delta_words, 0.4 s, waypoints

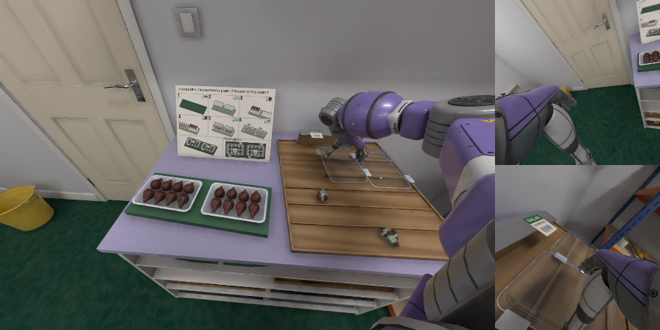R 379 436 519, 0 100 0, 100 0 -5, 96, tips 16 -18 120, 21 108 123, 4 109 123, -13 108 121. L -531 170 -141, 0 100 0, 57 0 -82, 96, tips 15 12 123, 21 -106 124, 4 -106 125, -13 -107 122. Base. Head -34 42. Camera 1282, 0 68 74, 100 0 0

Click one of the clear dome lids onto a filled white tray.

R left 46 up 42 near 10 ccw 9t500504501i500496501m500499500r500499500 L right 0 B500500500 E501500
